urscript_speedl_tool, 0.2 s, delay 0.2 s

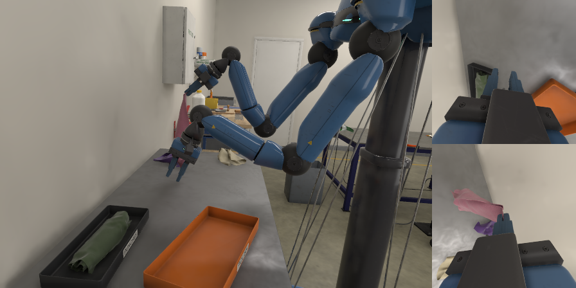R -109 74 1136, -74 67 6, -67 -74 9, 2. L -124 338 877, -37 93 3, 92 38 -10, 27. Base. Camera 469, 1 24 97, 100 -5 0

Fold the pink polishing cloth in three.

speedl(in_tool([0.000, 0.000, 0.000, 0.00, 0.00, 0.00]), a=5) # right
rq_move(255) # right
speedl(in_tool([0.000, 0.000, 0.000, 0.00, 0.00, 0.00]), a=5) # left
rq_move(182) # left
set_base([0.000, 0.000, 0.00])
